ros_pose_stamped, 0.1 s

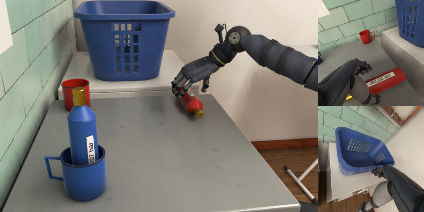R 555 39 382, 0 0 -100, 100 0 0, 96, tips 15 -12 123, 21 106 124, 4 106 125, -13 107 122, -28 104 102. L 423 316 66, 27 -25 -93, -68 -74 0, 74, tips 15 -2 124, 21 -91 125, 4 -92 125, -13 -92 121, -28 -93 108. Camera -52 1119 413, 55 -73 -40, -80 -60 1
right_pose: {position: {x: 0.5547, y: 0.0390, z: 0.3817}, orientation: {x: -0.707, y: -0.707, z: 0.000, w: 0.000}}
right_gripper: {position: 0.0960}
right_thumb: {thumb_x: 0.0149, thumb_y: -0.0120, thumb_z: 0.1231}
right_index: {index_x: 0.0211, index_y: 0.1056, index_z: 0.1242}
right_middle: {middle_x: 0.0039, middle_y: 0.1063, middle_z: 0.1253}
right_ring: {ring_x: -0.0126, ring_y: 0.1067, ring_z: 0.1216}
right_little: {little_x: -0.0282, little_y: 0.1043, little_z: 0.1022}
left_pose: {position: {x: 0.4235, y: 0.3163, z: 0.0663}, orientation: {x: 0.915, y: -0.357, z: 0.175, w: 0.069}}
left_gripper: {position: 0.0740}
left_thumb: {thumb_x: 0.0147, thumb_y: -0.0024, thumb_z: 0.1242}
left_index: {index_x: 0.0211, index_y: -0.0913, index_z: 0.1254}
left_middle: {middle_x: 0.0040, middle_y: -0.0915, middle_z: 0.1251}
left_ring: {ring_x: -0.0127, ring_y: -0.0922, ring_z: 0.1215}
left_little: {little_x: -0.0278, little_y: -0.0933, little_z: 0.1076}

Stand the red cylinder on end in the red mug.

right_pose: {position: {x: 0.5546, y: 0.0391, z: 0.3818}, orientation: {x: -0.707, y: -0.707, z: 0.000, w: 0.000}}
left_pose: {position: {x: 0.4236, y: 0.3163, z: 0.0432}, orientation: {x: 0.915, y: -0.357, z: 0.176, w: 0.069}}
left_gripper: {position: 0.0686}
left_thumb: {thumb_x: 0.0147, thumb_y: -0.0074, thumb_z: 0.1242}
left_index: {index_x: 0.0211, index_y: -0.0873, index_z: 0.1255}
left_middle: {middle_x: 0.0039, middle_y: -0.0875, middle_z: 0.1251}
left_ring: {ring_x: -0.0127, ring_y: -0.0882, ring_z: 0.1215}
left_little: {little_x: -0.0278, little_y: -0.0853, little_z: 0.1096}
